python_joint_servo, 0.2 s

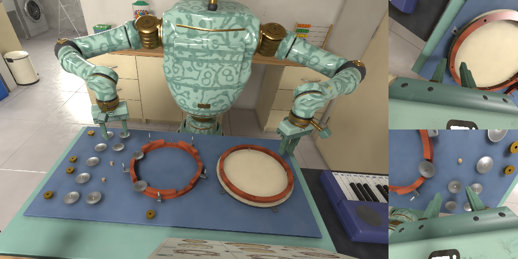R joints 71 70 -67 123 113 -109 64, 414 -318 99, 1 0 -100, 39 -92 0, 56. L joints 76 65 -73 121 113 -110 115, 430 295 97, 0 1 -100, 42 -91 0, 32. Torso joints 253. Base. Camera 991 -29 603, -78 -1 -62, -5 100 5
right.servo_j([1.233, 1.220, -1.177, 2.154, 1.966, -1.903, 1.116])
right.gripper.move(0.056)
left.servo_j([1.326, 1.129, -1.272, 2.106, 1.972, -1.918, 2.004])
left.gripper.move(0.032)
torso.move(0.253)
base.move(0.000, 0.000, 0.000)

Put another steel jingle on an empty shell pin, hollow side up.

right.servo_j([1.216, 1.258, -1.173, 2.178, 1.963, -1.885, 1.089])
left.servo_j([1.327, 1.128, -1.273, 2.105, 1.972, -1.920, 2.005])
